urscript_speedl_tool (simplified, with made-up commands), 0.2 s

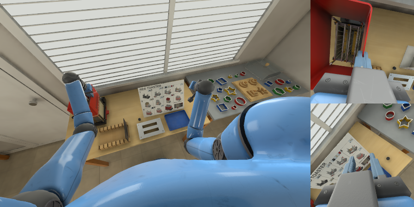R 274 544 505, 11 73 67, 92 19 -35, 40. L -485 616 493, -8 97 25, 96 1 26, 3. Base. Camera 914, 0 83 56, 100 0 0

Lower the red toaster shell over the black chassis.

right: speedl(in_tool([0.000, 0.000, 0.000, 0.00, 0.00, 0.00]), a=5)
right: rq_move(146)
left: speedl(in_tool([-0.040, 0.000, 0.144, -0.01, 0.01, 0.00]), a=5)
left: rq_move(254)
set_base([0.000, 0.000, 0.00])
